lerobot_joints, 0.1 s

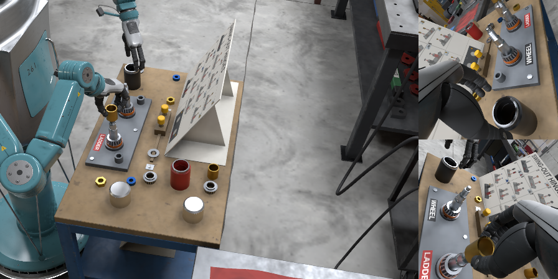R joints 60 40 -53 135 60 -83 27, 373 -72 162, 0 2 -100, 59 81 2, 26, tips 16 25 124, 22 66 125, 4 65 125. L joints 56 84 -63 136 79 -47 -3, 353 246 108, 0 0 -100, -59 81 0, 72, tips 15 -3 125, 21 -90 126, 4 -90 125. Torso joints 328. Base. Camera 729 -1095 1123, -4 71 -71, 99 14 8
{"right_j1.pos": 59.6, "right_j2.pos": 39.6, "right_j3.pos": -52.7, "right_j4.pos": 135.4, "right_j5.pos": 60.3, "right_j6.pos": -83.0, "right_j7.pos": 26.8, "right_grip.pos": 27, "right_thumb_x.pos": 15.8, "right_thumb_y.pos": 24.6, "right_thumb_z.pos": 124.0, "right_index_x.pos": 21.8, "right_index_y.pos": 66.0, "right_index_z.pos": 125.0, "right_middle_x.pos": 4.3, "right_middle_y.pos": 64.9, "right_middle_z.pos": 124.9, "left_j1.pos": 55.7, "left_j2.pos": 84.2, "left_j3.pos": -63.0, "left_j4.pos": 136.2, "left_j5.pos": 79.0, "left_j6.pos": -46.7, "left_j7.pos": -2.6, "left_grip.pos": 75, "left_thumb_x.pos": 15.2, "left_thumb_y.pos": -2.9, "left_thumb_z.pos": 124.5, "left_index_x.pos": 21.2, "left_index_y.pos": -90.0, "left_index_z.pos": 125.6, "left_middle_x.pos": 4.5, "left_middle_y.pos": -90.2, "left_middle_z.pos": 125.4, "t1.pos": 327.9, "forward.pos": 0.0, "left.pos": 0.0, "turn_left.pos": 0.0}

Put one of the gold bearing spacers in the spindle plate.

{"right_j1.pos": 56.0, "right_j2.pos": 40.6, "right_j3.pos": -54.3, "right_j4.pos": 134.9, "right_j5.pos": 56.7, "right_j6.pos": -79.8, "right_j7.pos": 25.1, "right_grip.pos": 12, "right_thumb_x.pos": 17.8, "right_thumb_y.pos": 42.6, "right_thumb_z.pos": 119.0, "right_index_x.pos": 20.9, "right_index_y.pos": 53.4, "right_index_z.pos": 121.1, "right_middle_x.pos": 4.6, "right_middle_y.pos": 59.1, "right_middle_z.pos": 122.8, "left_j1.pos": 55.7, "left_j2.pos": 84.2, "left_j3.pos": -63.0, "left_j4.pos": 136.3, "left_j5.pos": 78.9, "left_j6.pos": -46.7, "left_j7.pos": -2.5, "left_grip.pos": 75, "left_thumb_x.pos": 15.3, "left_thumb_y.pos": -2.6, "left_thumb_z.pos": 124.6, "left_index_x.pos": 20.8, "left_index_y.pos": -90.3, "left_index_z.pos": 125.4, "left_middle_x.pos": 4.0, "left_middle_y.pos": -91.1, "left_middle_z.pos": 125.3, "t1.pos": 327.9, "forward.pos": -0.1, "left.pos": 0.1, "turn_left.pos": 0.0}
